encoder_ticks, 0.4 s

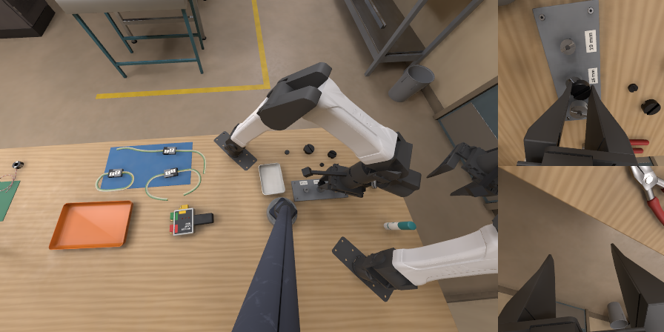R joints 0 26 73 82 88 1, 398 -295 118, -3 3 -100, 3 100 3, 75. L joints 71 28 84 69 91 12, 165 -33 61, 1 1 -100, 86 51 2, 24. Camera -120 39 619, 26 25 -93, 70 -71 0
2047,2348,2878,2984,3053,2065,75,2860,2363,3000,2832,3081,2186,24

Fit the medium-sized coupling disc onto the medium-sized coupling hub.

2047,2348,2878,2984,3053,2065,75,2861,2367,2993,2832,3081,2173,14
